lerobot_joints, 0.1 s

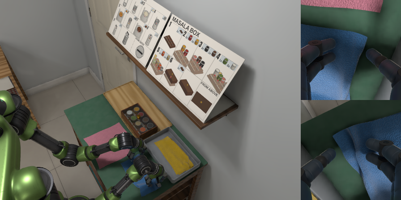R joints 0 14 110 -11 -85 -165, 584 -239 32, 0 0 -100, -96 30 0, 45, tips 0 -32 146, 12 30 147, -12 30 147. L joints -32 24 95 -21 -85 -151, 581 -44 33, 0 1 -100, 100 3 0, 46, tips 0 32 146, 12 -31 147, -12 -31 147. Torso joints 509. Base. Camera 226 -738 1343, 38 58 -72, 84 -55 0
{"right_j1.pos": -0.5, "right_j2.pos": 14.1, "right_j3.pos": 110.0, "right_j4.pos": -11.3, "right_j5.pos": -85.1, "right_j6.pos": -165.4, "right_grip.pos": 36, "right_thumb_x.pos": 0.0, "right_thumb_y.pos": -31.8, "right_thumb_z.pos": 145.8, "right_index_x.pos": 11.5, "right_index_y.pos": 30.4, "right_index_z.pos": 146.8, "right_middle_x.pos": -11.5, "right_middle_y.pos": 30.2, "right_middle_z.pos": 146.8, "left_j1.pos": -32.0, "left_j2.pos": 24.2, "left_j3.pos": 94.9, "left_j4.pos": -21.3, "left_j5.pos": -84.9, "left_j6.pos": -151.0, "left_grip.pos": 36, "left_thumb_x.pos": 0.0, "left_thumb_y.pos": 32.1, "left_thumb_z.pos": 145.6, "left_index_x.pos": 11.5, "left_index_y.pos": -30.7, "left_index_z.pos": 146.7, "left_middle_x.pos": -11.5, "left_middle_y.pos": -30.7, "left_middle_z.pos": 146.9, "t1.pos": 508.5, "forward.pos": 0.0, "left.pos": 0.0, "turn_left.pos": 0.0}

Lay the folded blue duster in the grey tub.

{"right_j1.pos": -0.4, "right_j2.pos": 14.3, "right_j3.pos": 110.3, "right_j4.pos": -11.3, "right_j5.pos": -85.7, "right_j6.pos": -165.5, "right_grip.pos": 36, "right_thumb_x.pos": 0.0, "right_thumb_y.pos": -31.8, "right_thumb_z.pos": 146.0, "right_index_x.pos": 11.5, "right_index_y.pos": 30.2, "right_index_z.pos": 146.5, "right_middle_x.pos": -11.5, "right_middle_y.pos": 31.1, "right_middle_z.pos": 146.8, "left_j1.pos": -32.0, "left_j2.pos": 24.4, "left_j3.pos": 95.2, "left_j4.pos": -21.3, "left_j5.pos": -85.3, "left_j6.pos": -151.1, "left_grip.pos": 36, "left_thumb_x.pos": 0.0, "left_thumb_y.pos": 31.5, "left_thumb_z.pos": 145.6, "left_index_x.pos": 11.5, "left_index_y.pos": -30.4, "left_index_z.pos": 146.6, "left_middle_x.pos": -11.5, "left_middle_y.pos": -30.9, "left_middle_z.pos": 146.9, "t1.pos": 508.5, "forward.pos": 0.0, "left.pos": 0.2, "turn_left.pos": 0.0}
